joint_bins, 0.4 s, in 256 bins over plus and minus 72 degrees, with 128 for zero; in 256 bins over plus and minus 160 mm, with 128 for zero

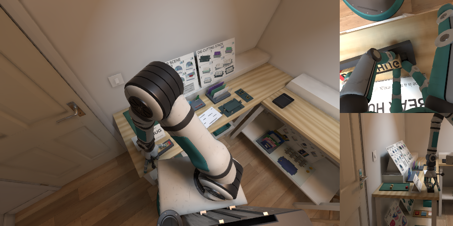R joints -51 35 136 -2 9 6, 270 262 857, 0 0 -100, 68 73 0, 22, tips 0 -17 147, 100 -33 139, 11 16 146, -11 17 147, -100 -33 139. Torso joints 768. Base. Camera 12 180 1703, 56 -8 -82, -13 -99 0

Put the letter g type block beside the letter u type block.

128 128 128 128 128 128 35 128 123 130 128 128 128 129 129 128 126 134 130 128 128 128 128 128 128 128
